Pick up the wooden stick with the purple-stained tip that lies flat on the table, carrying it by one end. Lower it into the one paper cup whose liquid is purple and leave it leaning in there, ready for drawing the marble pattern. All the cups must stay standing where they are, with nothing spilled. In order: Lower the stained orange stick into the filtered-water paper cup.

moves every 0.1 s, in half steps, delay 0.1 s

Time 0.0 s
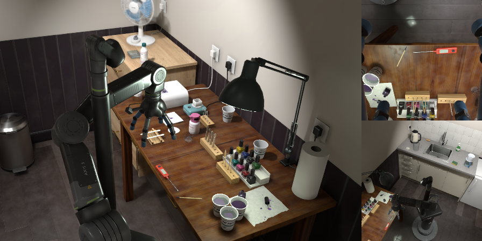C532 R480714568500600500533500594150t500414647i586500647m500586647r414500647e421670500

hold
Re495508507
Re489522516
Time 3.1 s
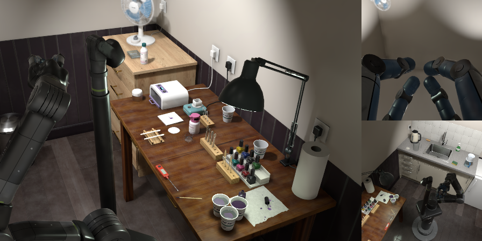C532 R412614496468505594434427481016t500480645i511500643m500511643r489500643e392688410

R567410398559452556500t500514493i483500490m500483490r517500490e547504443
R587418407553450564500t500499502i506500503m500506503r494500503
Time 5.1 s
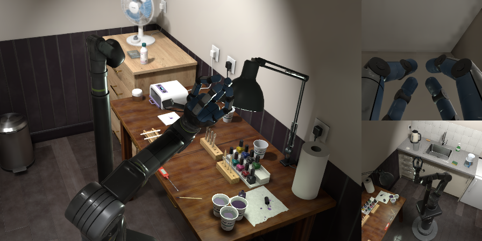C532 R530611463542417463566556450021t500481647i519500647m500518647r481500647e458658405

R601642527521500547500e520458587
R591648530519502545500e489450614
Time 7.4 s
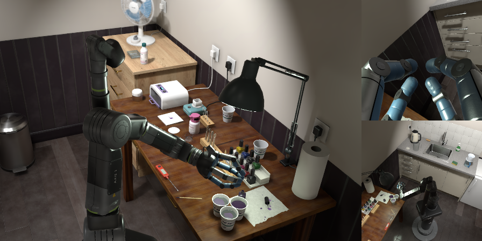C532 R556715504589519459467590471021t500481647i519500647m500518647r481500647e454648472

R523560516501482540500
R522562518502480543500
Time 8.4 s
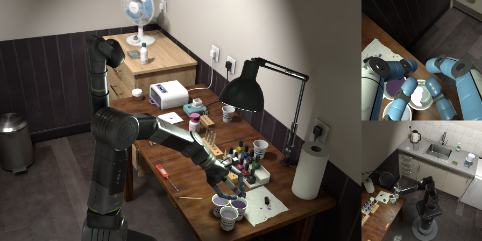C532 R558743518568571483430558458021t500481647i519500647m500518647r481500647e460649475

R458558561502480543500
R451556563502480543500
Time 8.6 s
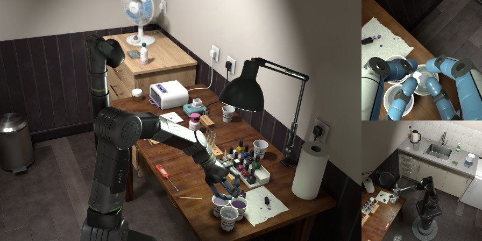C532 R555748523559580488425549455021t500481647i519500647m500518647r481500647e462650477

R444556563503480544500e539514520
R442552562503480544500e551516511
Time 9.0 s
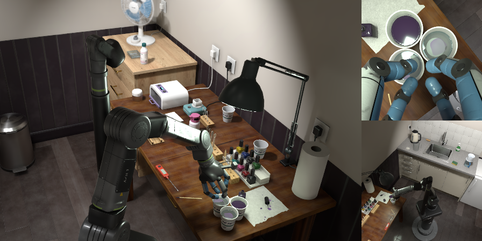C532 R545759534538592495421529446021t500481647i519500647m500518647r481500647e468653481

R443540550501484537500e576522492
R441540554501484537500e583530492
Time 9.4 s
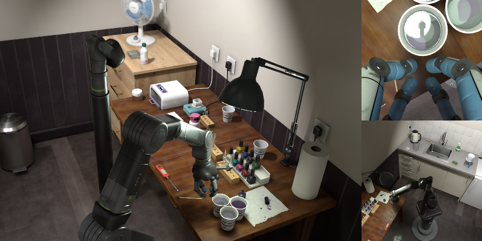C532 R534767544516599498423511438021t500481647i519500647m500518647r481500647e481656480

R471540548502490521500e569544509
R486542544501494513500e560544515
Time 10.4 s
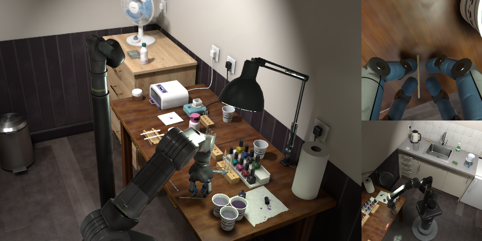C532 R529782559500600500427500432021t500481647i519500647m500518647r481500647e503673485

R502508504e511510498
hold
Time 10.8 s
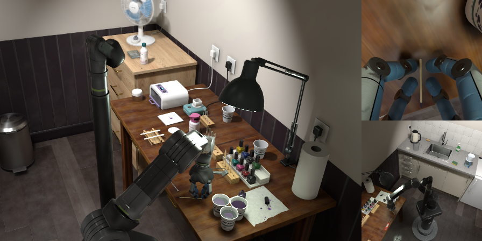C532 R530784560500600500426500432021t500481647i519500647m500518647r481500647e505675485

hold
R497504500
R496510502
R496514502
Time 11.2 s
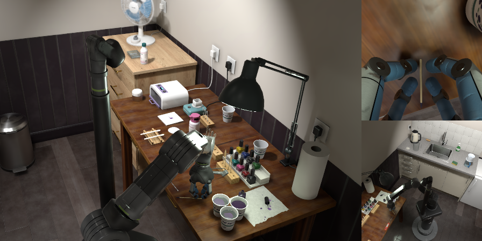C532 R530784560500600500426501432021t500481647i519500647m500518647r481500647e505675485

R496514502e510512502
R496514502e513514499
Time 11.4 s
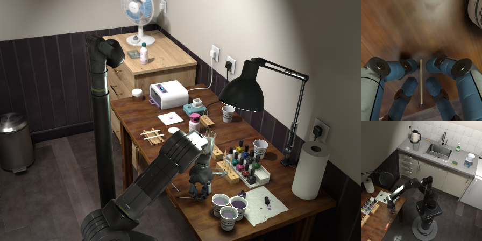C532 R529785560500600500427500432021t500481647i519500647m500518647r481500647e505676485

R499514502e514514498
R500514500e513512499
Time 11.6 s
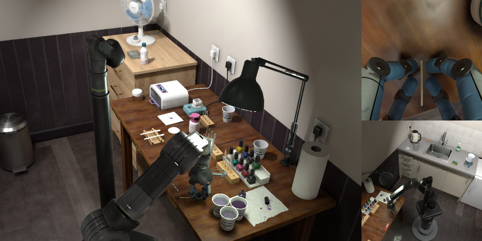C532 R529787561500600500427500432021t500481647i519500647m500518647r481500647e506677485

R500514500
R500512500
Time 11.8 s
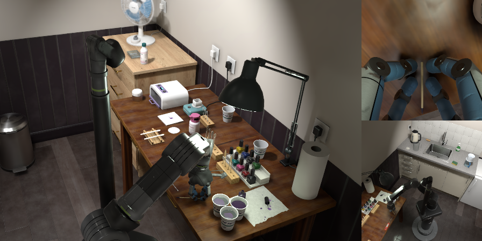C532 R529788561500600500427500432021t500481647i519500647m500518647r481500647e507678485

R500514500
R500500500
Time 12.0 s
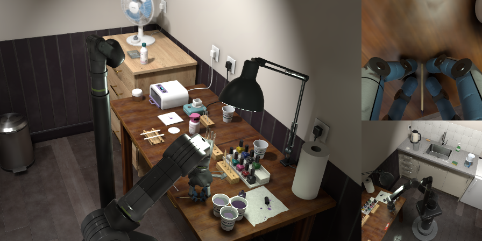C532 R529789561500600500427500432021t500481647i519500647m500518647r481500647e508678485

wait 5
Rt500503500i496500500m500497500r504500500
Rt500505500i495500500m500495500r505500500
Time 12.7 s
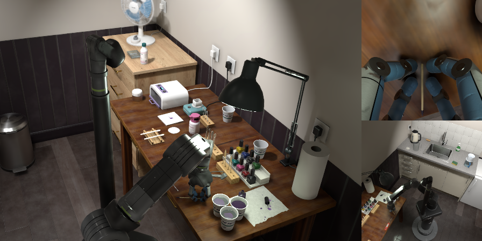C532 R529789561500600500427500432021t500481647i519500647m500519647r481500647e508678485

Rt500505500i495500500m500495500r505500500
Rt500505500i494500500m500494500r506500500
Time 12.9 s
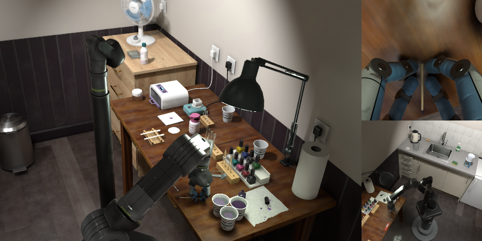C532 R529789561500600500427500432017t500484647i517500647m500517647r484500647e508678485

Rt500505500i494500500m500494500r506500500
Rt500505500i494500500m500494500r506500500
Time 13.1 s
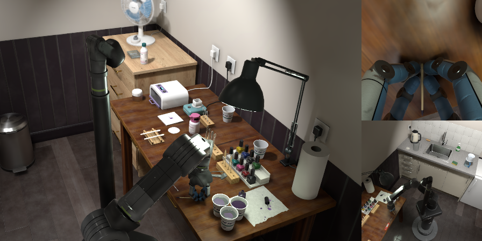C532 R529789561500600500427500432011t500487647i514500647m500514647r486500647e508678485

Rt500505500i494500500m500494500r506500500
Rt500505499i494500499m500494499r506500499
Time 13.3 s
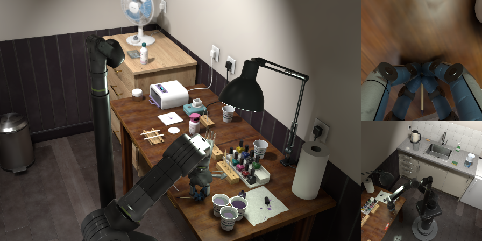C532 R529789561500600500427500432005t500490647i511500647m500511647r489500647e508678485

Rt500503499i497500498m500497498r503500498
Rt500505498i492500496m500492496r509500496
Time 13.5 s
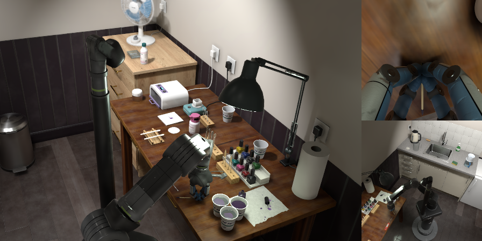C532 R529788561500600500427500432003t500491648i510500648m500510648r490500648e508678485

R500504500t500505497i492500496m500492496
R500504500
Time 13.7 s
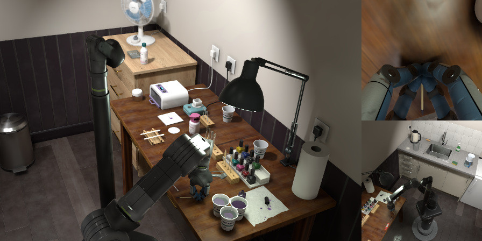C532 R529788561500600500427500432002t500491647i509500648m500509647r491500648e508678485

hold
Rr506499497
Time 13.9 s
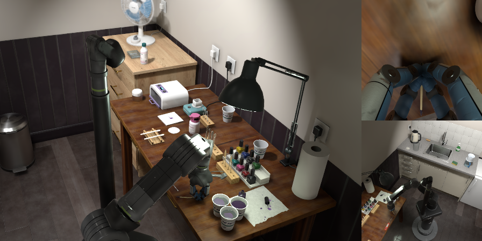C532 R529788561500600500427501432001t500491647i509500647m499508647r492501648e508678485

Rm501494497r506498497
Rm502494497
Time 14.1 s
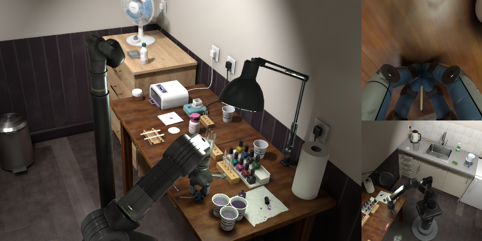C532 R529788561500600501427501432001t500491647i509500647m499508647r492501648e508678485

hold
Rm503495497r505497497
hold
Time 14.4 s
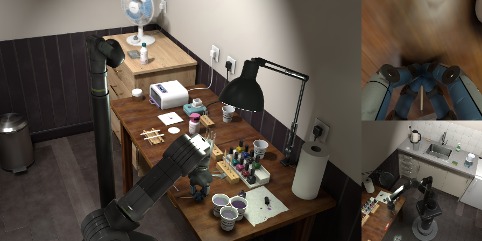C532 R529788561500600501427501432001t500491647i509500647m499508647r492501648e508678485

Rt500504498m503496497r504496497
Rr504496497
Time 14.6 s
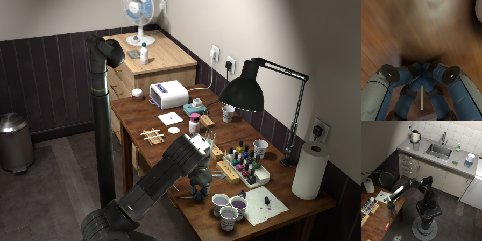C532 R529789561500600500427501432001t500491647i509500647m500508647r492500647e508678485

Rm504496497
Rt500509495i487501493m503489493r512497493
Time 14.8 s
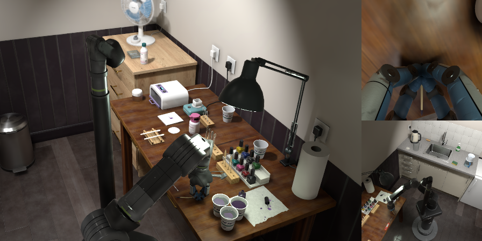C532 R529789561500600500427501432001t500491647i508500647m500508647r492500647e508678485

R500502500t500516490i477501484m503477485r523498484
R500498500t500521486i470501477m502470478r531498477
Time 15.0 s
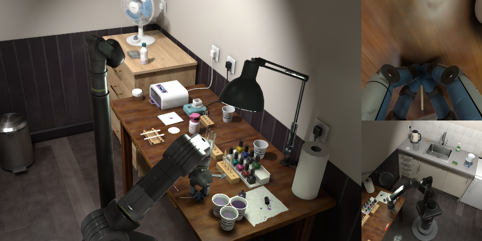C532 R529789561500600500426500432000t500492647i507499647m500508646r491500647e508678485

R500496500
R500492500r530499478
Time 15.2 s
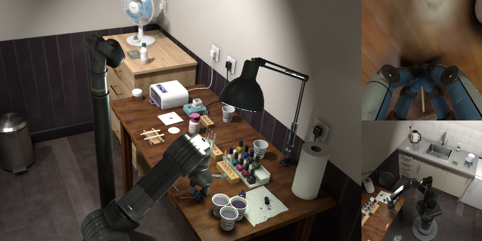C532 R529789561500600500427500432000t500493646i506499646m500507646r492500646e508679485

Rm501471479
hold
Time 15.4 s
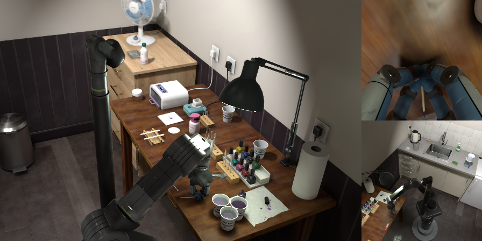C532 R529788561500600500427500432000t500493646i506498646m500507646r493500646e508678485

hold
Rt500521486m500470478r531500478
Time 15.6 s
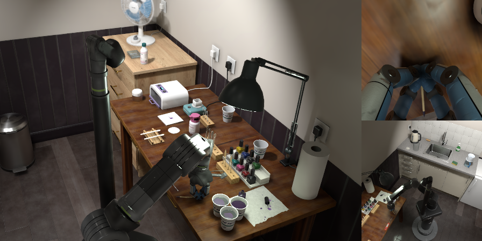C532 R529788561500600500427500432000t500493646i506498646m500507646r493500646e508678485

R500494500
R500488500
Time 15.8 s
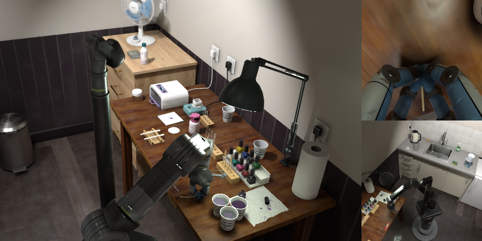C532 R529788561500600500427500432000t500493646i506498646m500507646r492500646e508678485

R500476500
R501464498
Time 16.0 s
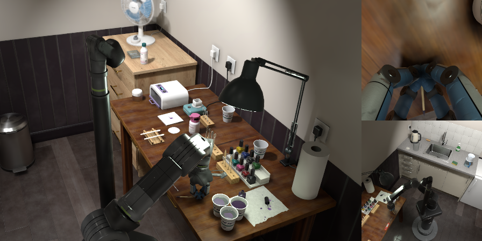C532 R529787561500600500427500432000t500493646i506499646m500507646r493500647e507678484

R507446497498500496500
R515432493500498490500
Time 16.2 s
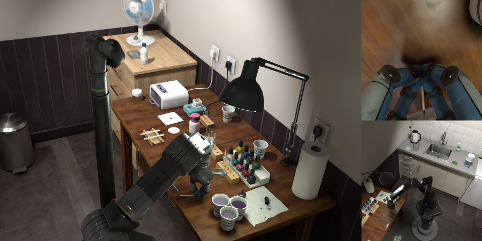C532 R529784561500600500427501432000t500493646i506499646m500507646r493500647e507676484

R529416483500496478500
R544406472501496467500
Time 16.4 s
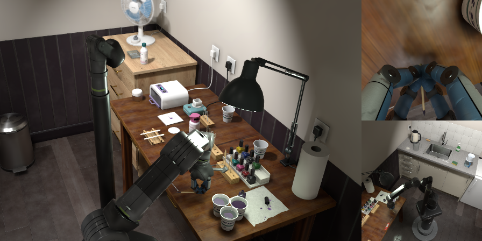C532 R530778560503600500427502432000t500493646i506499646m500507646r493500647e505674482

R561398465500496454500
R575398460502496445500
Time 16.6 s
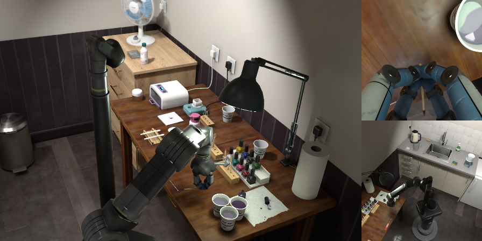C532 R534770558511599501428509431000t500493646i506499646m500507646r493500647e501668479

R584404454501496440500
R585414452500496437500
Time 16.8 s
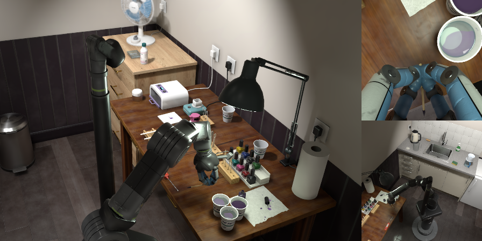C532 R539764555523597501430517430000t500493646i506499646m500507646r493500647e495662476

R588430452500496434500
R588448452500496434500
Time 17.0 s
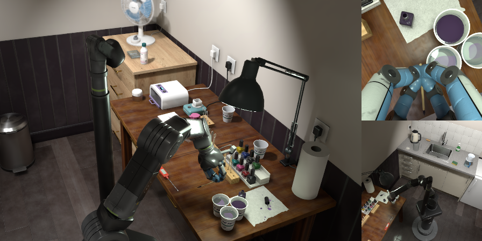C532 R547755551540591502435530430000t500493646i506499646m500507646r493500647e488657473

R587466453500496437500
R581482457500496441500
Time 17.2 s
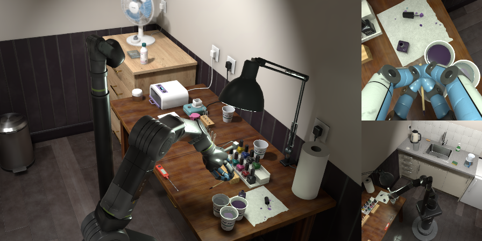C532 R557747546562578502446545429000t500493646i506499646m500507646r493500647e483654472

R570494463500496448500
R557502471500498458500
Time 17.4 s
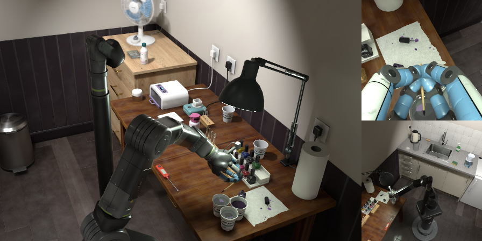C532 R565745542575566503456554428000t500493646i506499646m500507646r493500647e482654472

R538504480502498470500
R525504488502500480500
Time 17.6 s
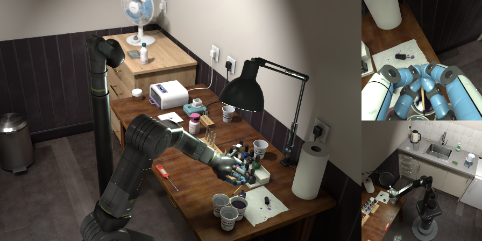C532 R569745539582557503462558428000t500493646i506499646m500507646r493500647e482654473

R512504494
R507500497499500494500
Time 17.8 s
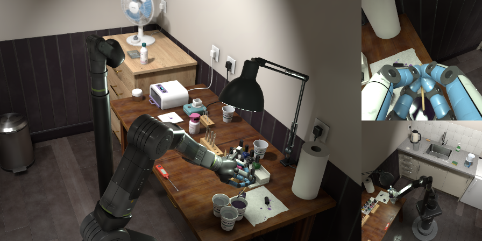C532 R573745537587550504468561428000t500493646i506499646m500507646r493500647e483655474

R503500500
R500500500
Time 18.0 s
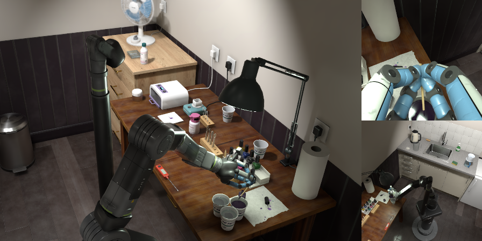C532 R574745537588547504470562428000t500493646i506499646m500507646r493500647e484655474

hold
R500502500
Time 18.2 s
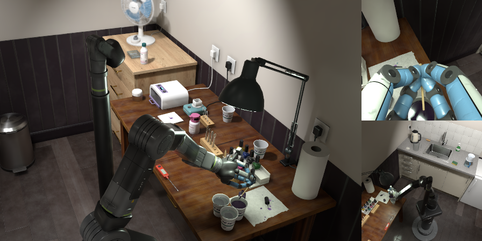C532 R574745537588547504470562428000t500493646i506499646m500507646r493500647e484656475

R499510502
R499522504502500501500
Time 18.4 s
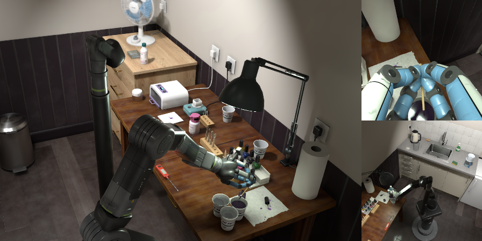C532 R574745537588547504470562428000t500493646i506499646m500507646r493500647e484656475

R497538505
R496552502
